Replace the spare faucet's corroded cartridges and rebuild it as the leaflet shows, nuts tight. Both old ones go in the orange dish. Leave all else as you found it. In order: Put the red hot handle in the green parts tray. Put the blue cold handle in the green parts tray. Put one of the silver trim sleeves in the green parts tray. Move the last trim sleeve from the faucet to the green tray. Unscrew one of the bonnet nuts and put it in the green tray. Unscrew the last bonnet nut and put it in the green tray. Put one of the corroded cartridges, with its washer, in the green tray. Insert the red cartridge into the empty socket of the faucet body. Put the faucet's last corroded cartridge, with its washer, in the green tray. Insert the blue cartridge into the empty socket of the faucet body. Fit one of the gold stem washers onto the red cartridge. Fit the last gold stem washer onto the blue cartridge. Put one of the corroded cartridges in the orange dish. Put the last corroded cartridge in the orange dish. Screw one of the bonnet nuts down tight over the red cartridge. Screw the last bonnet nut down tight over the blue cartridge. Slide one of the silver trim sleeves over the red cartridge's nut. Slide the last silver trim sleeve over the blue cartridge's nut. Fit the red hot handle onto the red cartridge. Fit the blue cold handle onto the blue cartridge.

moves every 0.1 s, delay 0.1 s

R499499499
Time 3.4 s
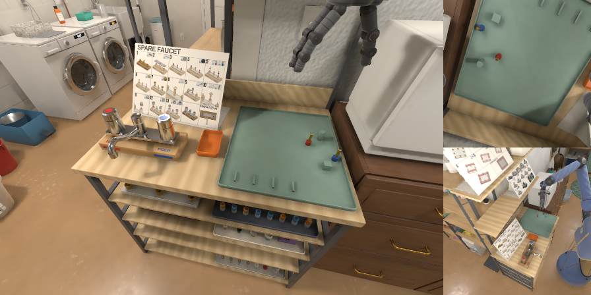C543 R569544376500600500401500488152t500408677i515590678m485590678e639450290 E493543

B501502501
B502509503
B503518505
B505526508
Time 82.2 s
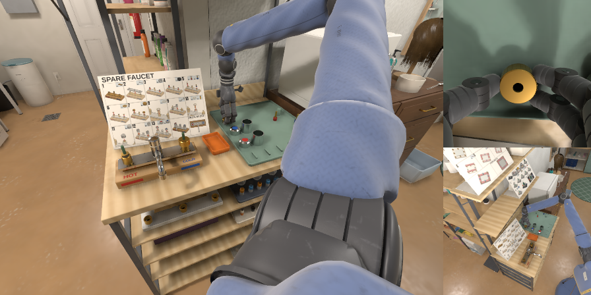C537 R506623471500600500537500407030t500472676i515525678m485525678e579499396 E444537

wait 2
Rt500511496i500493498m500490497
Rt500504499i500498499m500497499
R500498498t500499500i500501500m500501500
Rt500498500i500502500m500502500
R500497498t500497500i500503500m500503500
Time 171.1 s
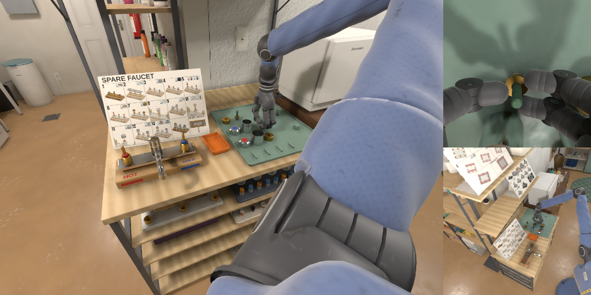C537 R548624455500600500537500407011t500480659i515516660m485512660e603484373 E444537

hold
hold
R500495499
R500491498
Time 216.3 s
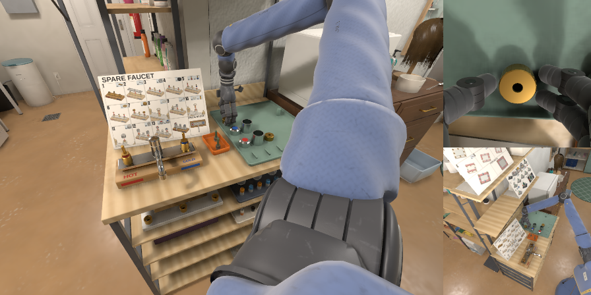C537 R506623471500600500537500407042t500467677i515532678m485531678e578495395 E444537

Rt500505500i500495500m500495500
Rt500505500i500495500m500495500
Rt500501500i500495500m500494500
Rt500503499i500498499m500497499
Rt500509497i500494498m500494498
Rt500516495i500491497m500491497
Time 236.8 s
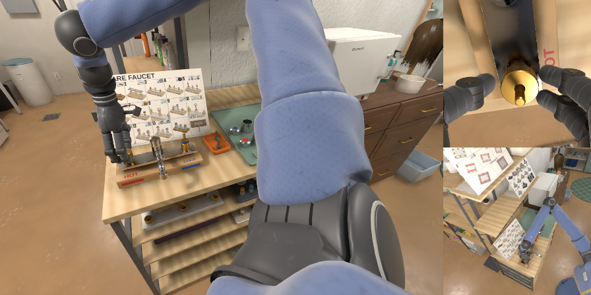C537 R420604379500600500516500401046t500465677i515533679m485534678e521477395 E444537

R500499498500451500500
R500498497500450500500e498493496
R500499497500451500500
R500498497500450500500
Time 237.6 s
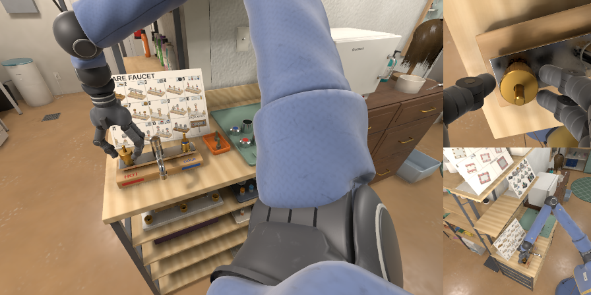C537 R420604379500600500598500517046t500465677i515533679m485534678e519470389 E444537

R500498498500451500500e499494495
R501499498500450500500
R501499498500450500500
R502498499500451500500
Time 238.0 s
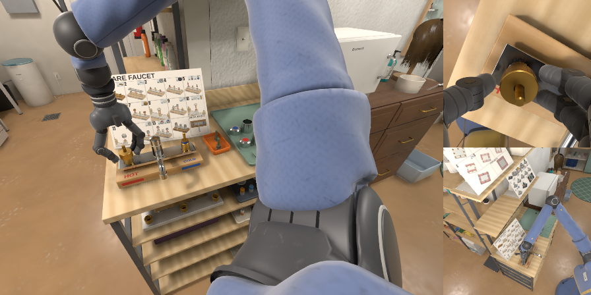C537 R420604378500600500561500579046t500465677i515533679m485534678e518465385 E444537

R501497499500451501500e499494495
R501498499500452501500
R501499499500467500500
hold
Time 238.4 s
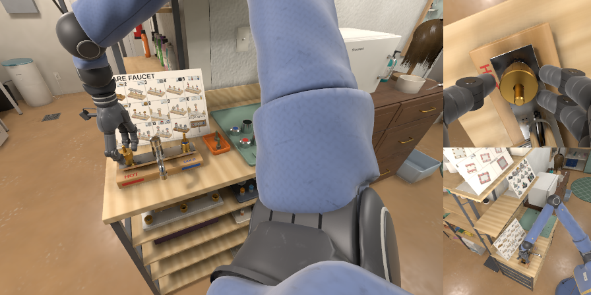C537 R420604379500600500495500600046t500465677i515533679m485534678e517461382 E444537

R500498498500498500500
hold
Rt500503500i500496500m500498500
R500499499501501500500t500506500i500494500m500495500e502507506
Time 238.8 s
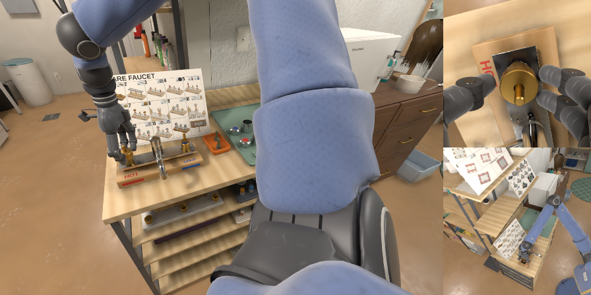C537 R420604379500600500490500599046t500465677i515533679m485534678e517460381 E444537

R500499499501502500500i500494500e503511510
R500499499500502500500t500506500i500494500m500495500e504513512
R500498499500502500500t500506500i500498500m500495500e504512511
R501499498500502500500t500501499m500495500e503512511
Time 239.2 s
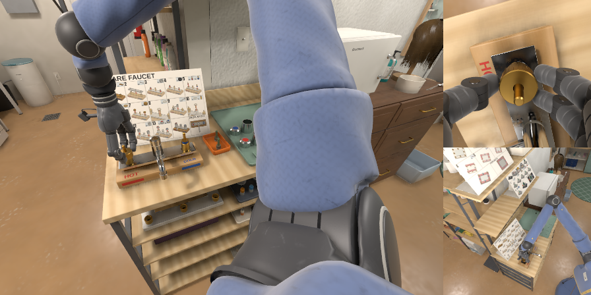C537 R420604379500600500492500600035t500470677i515527679m485528678e518463383 E444537

R501499498500503500500t500500499i500500499m500495500e503512511
R500499499500511500500t500504499i500496499m500499500e502511509
R500499499500521500500t500511497i500492497m500495498
R499498498500533500500t500514496i500490497m500493497
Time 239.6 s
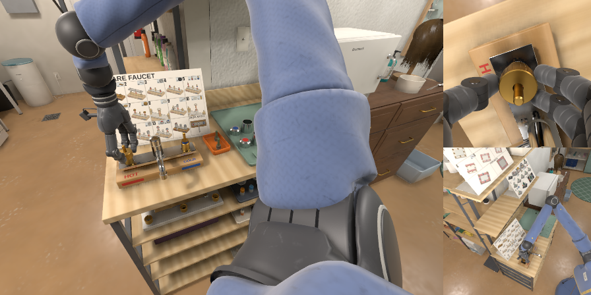C537 R420604379500600500504500600033t500471677i515527678m485526678e519467387 E444537

R499498498500543500500t500514496i500490497m500492497e500511509
R499498499500548500500t500514495i500489497m500491497
R499498499500549500500t500515495i500488497m500490497
R499498499500549500500t500516495i500487497m500489497e501512509
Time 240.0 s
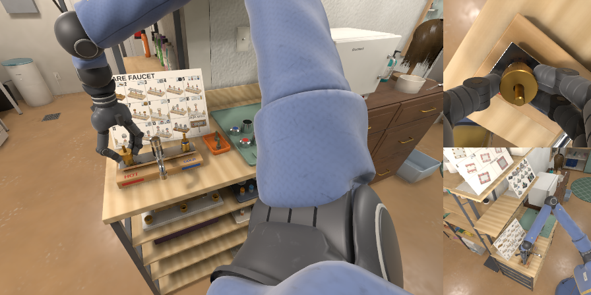C537 R420604378500600500563500578031t500472677i515527678m485526678e520471390 E444537

R499498499500549500500
R500498500500549500500i500487496
R500498500500549500500e501512508
R500498500500549500500
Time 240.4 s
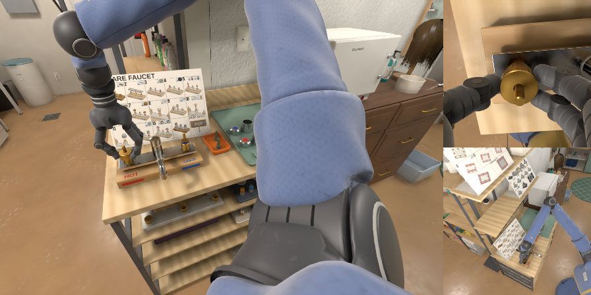C537 R420604379500600500599500516031t500473677i515527678m485526678e520474392 E444537

R500498500500549500500
R500498500500549500500e501511507
R500498500500549500500
R501498500500549500500e502512508
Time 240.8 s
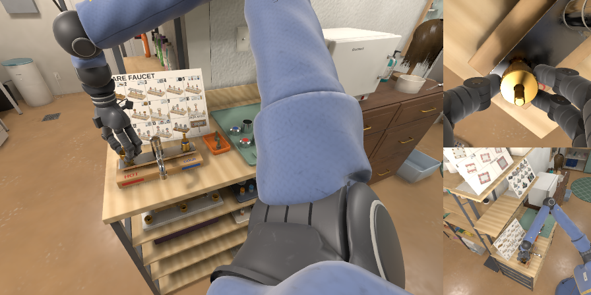C537 R419604379500600500584500446031t500473677i515527678m485526678e521478395 E444537

R501498500500548500500
R501498500500549500500
R501498500500549500500e502511506
R501498499500549500500
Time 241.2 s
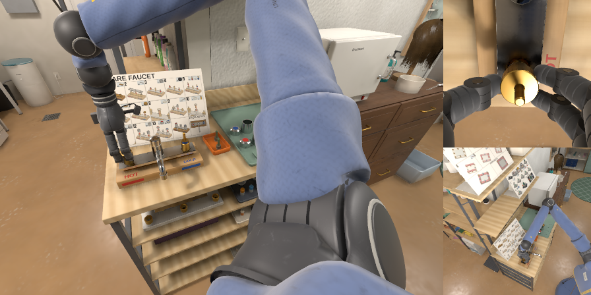C537 R420604379500600500526500403031t500473677i515527678m485526678e522481397 E444537

R501498499500548500500
R501498499500549500500e502510506
R502498499500549500500
R502498499500549500500e502510506
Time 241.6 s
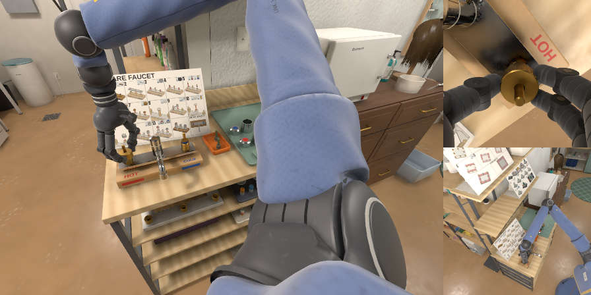C537 R420604380500600500455500411031t500473677i515527678m485526678e522485400 E444537

R501498498500548500500
R501498498500548500500e502510506
R501498498500549500500
R501498498500550500500
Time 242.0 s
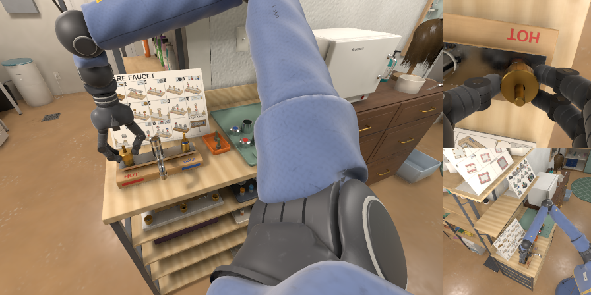C537 R420604379500600500407500463031t500473677i515527678m485526678e523488401 E444537

R501498498500549500500e501509505
R500498498500549500500
R500498498499548500500
R500498498500543500500e502508504
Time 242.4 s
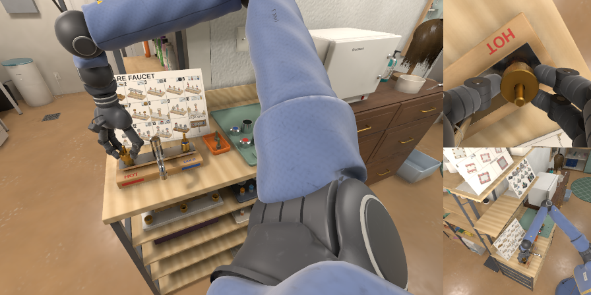C537 R420604379500600500406500535031t500473677i515527678m485526678e523491403 E444537

R500498499500525500500
R500498499
hold
hold
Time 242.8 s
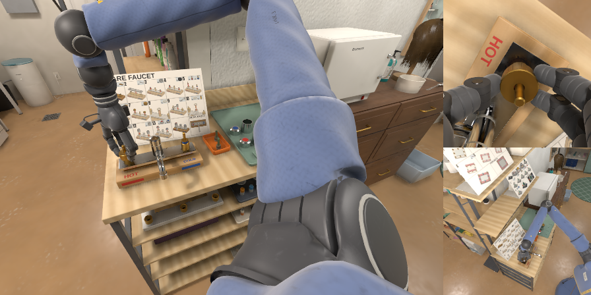C537 R420604379500600500422500562031t500473677i515527678m485526678e523492404 E444537

Rt500510497i500491498m500492498e501498499
R500498499500497500500t500502499i500498499m500498499e500492496
R500498499500490500500t500499500i500501500m500501500e500487493
R501498499501481500500t500498500i500503500m500503500
R501498499501468500500t500497500i500504500m500504500
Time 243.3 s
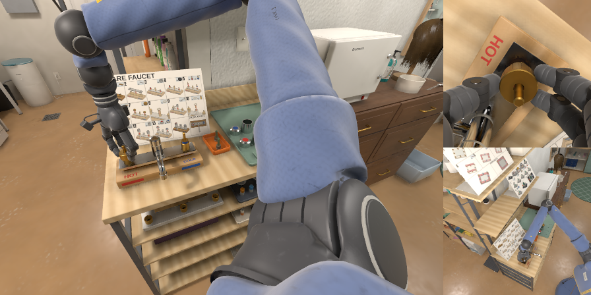C537 R420604379500600500418500557033t500471677i515528678m485526678e523489402 E444537

R500499500500458500500t500495500i500505500m500506500
R500499500500453500500t500495500i500504500m500505500e500497499
R500498499500452500500
R500498499500453500500
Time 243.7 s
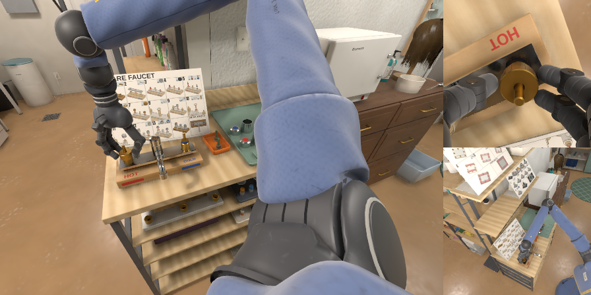C537 R420604379500600500400500504043t500466677i515533678m485532678e523485400 E444537

R499498499500453500500e500497498
R499498499501453500500
R499499499501453500500e500501501
R499498499500454500500e500504503
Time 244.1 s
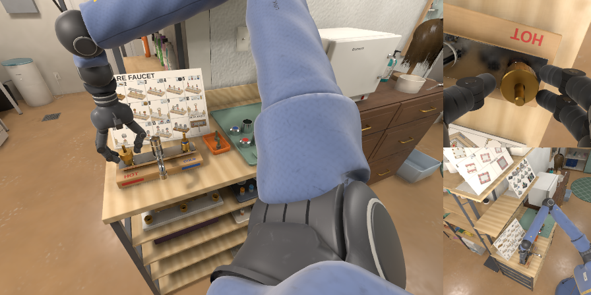C537 R420604380500600500422500438046t500465677i515534678m485533678e522482398 E444537

R500499499500454500500
R499499498500453500500
R499498498501453500500e498496497
R499498498501453501500
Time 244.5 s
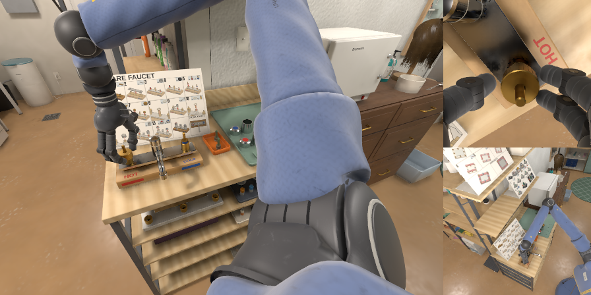C537 R420604379500600499480500402046t500465677i515534678m485533678e521481397 E444537

R500498498500453500500
R500498498500452500500
R500499497500451500500e498495497
R500499498500451500500
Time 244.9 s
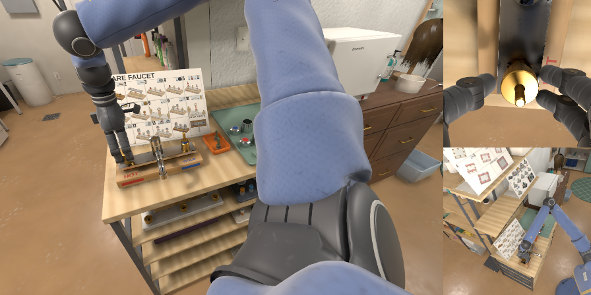C537 R419604379500600500549500413046t500465677i515534678m485533678e521477394 E444537

R500499498500451500500
R500498498501450501500e499494496
R501498497501450501500
R501498497500451500500
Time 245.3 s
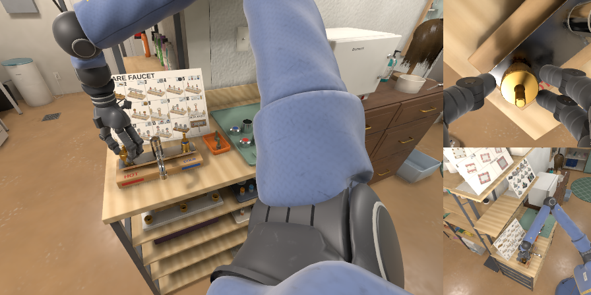C537 R419604379500600500595500469046t500465677i515534678m485533678e520474392 E444537

R501498498500451500500e498494495
R500498498500450500500
R501499498500450500500
R501498498501450500500e499494495
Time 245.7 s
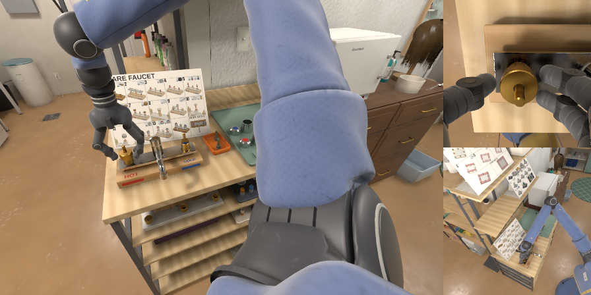C537 R419604379500600500591500542046t500465677i515534678m485533678e519470389 E444537

R501498498500451501500
R502499499500451500500
R502499499500450500500
R501498499500451500500e498493494
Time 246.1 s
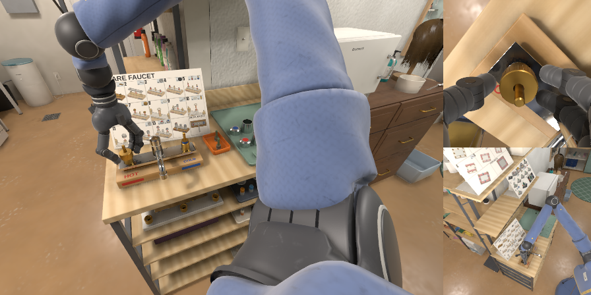C537 R420604378500600500539500592046t500465677i515534678m485533678e518466386 E444537

R500498499500466500500
R501498499501486500500
hold
R500498499500500500500
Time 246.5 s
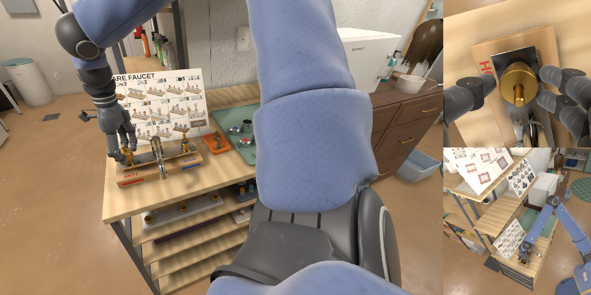C537 R420604379500600500490500599046t500465677i515534678m485533678e517463383 E444537

R500499499
Rt500503500i500497500m500498500
R500499498t500506500i500494500m500495500e502506506
R500498498500501501500m500495500e504510509
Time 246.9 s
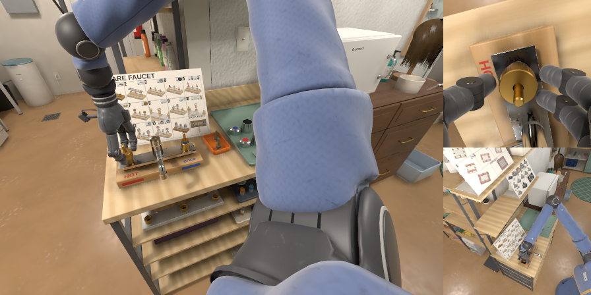C537 R420604379500600500490500599045t500465677i515534678m485533678e517463383 E444537

R501499499500502500500t500506500i500494500m500495500e504512511
R501498499500503500500t500506500i500494500m500495500e503513511
Rt500501500i500498500m500495500e503513510
R500499498500503500500t500500499i500499499m500495500e502513510
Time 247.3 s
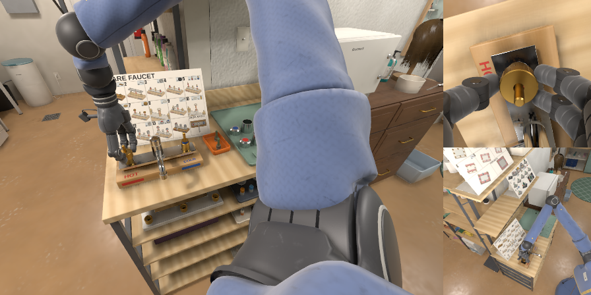C537 R420604379500600500492500600034t500471677i515528679m485527678e519467387 E444537

R500499498500510500500t500505498i500496498m500498499e503518514
R500499498500520500500t500518494i500486496m500489496e503518514
R500499499500531500500t500529488i500477492m500480492e502521515
R499498499500542500500t500535484i500473490m500475490
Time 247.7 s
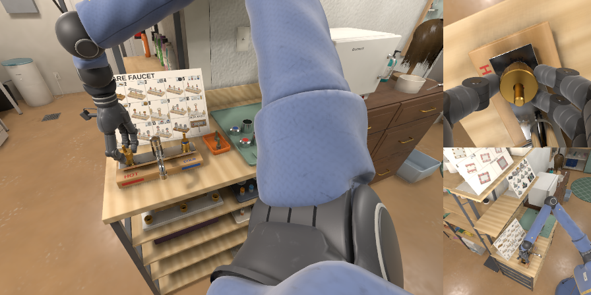C537 R420604378500600500508500600031t500472677i515527678m485525678e521472391 E444537

R499498499500547500500m500476491e500513509
R499498499500549500500
R499498499500548500500t500533485e500511507
R499498500500548500500
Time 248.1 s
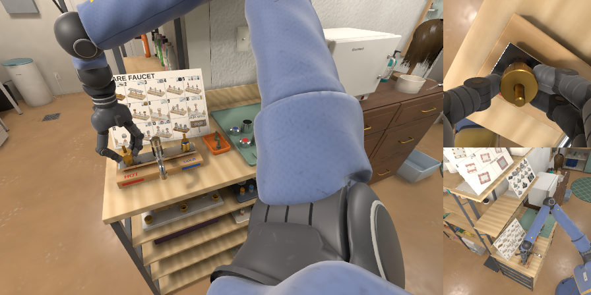C537 R420605378500600500568500573029t500473676i515526678m485524677e521478395 E444537

R499498500500548500500e500510506
R499498500500548500500
R500498500500548500500e501510506
R500498500500549500500
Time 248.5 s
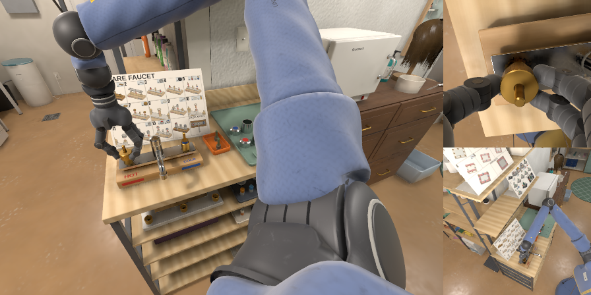C537 R419604379500600500599500510029t500473676i515526678m485524677e521481397 E444537

R500498501500549500500e502511507
R500498500500548500500
R501498500500549500500
R501498500500548500500e502510506
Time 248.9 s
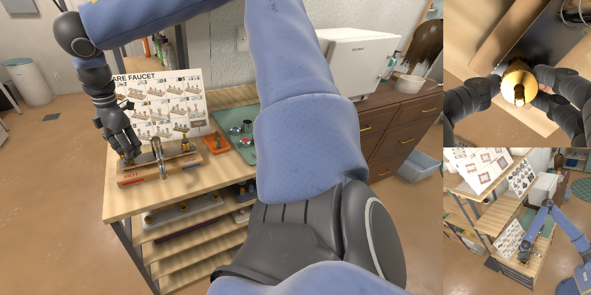C537 R419605379500600500581500442029t500474676i515526678m485524678e522485399 E444537

R501498500500548500500
R501498500500548500500e502510505
R502497500500549500500
R502497500500549500500e503510505
